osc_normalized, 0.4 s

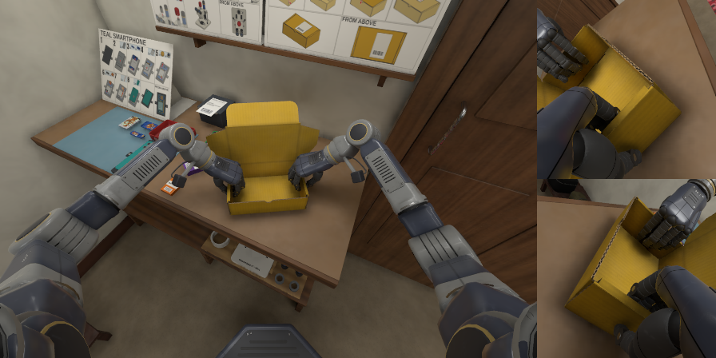R 544 -104 36, 7 9 -99, -5 100 8, 3, tips 16 39 121, 23 57 125, 4 58 124, -12 61 120, -27 84 110. L 528 119 23, 7 0 -100, 11 99 0, 3, tips 16 -35 124, 21 -54 125, 3 -51 124, -12 -48 121, -27 -50 109. Base. Head 0 50. Camera 113 6 586, 64 0 -77, 0 -100 0

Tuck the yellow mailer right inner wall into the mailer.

[-0.004, 0.001, -0.042, -0.081, -0.001, 0.011, 1.00, -0.006, -0.005, 0.005, -0.005, -0.008, -0.007, 0.000, 0.000, 0.000, 0.000, 0.000, 0.000, 0.000, 0.000, 0.000, 0.000, 0.000, 0.000, 0.000, 0.000, 0.000, 1.00, 0.000, 0.000, 0.000, 0.000, 0.000, 0.000, 0.000, 0.000, 0.000, 0.000, 0.000, 0.000, 0.000, 0.000, 0.000, 0.000, 0.000, 0.000, 0.000, 0.000]
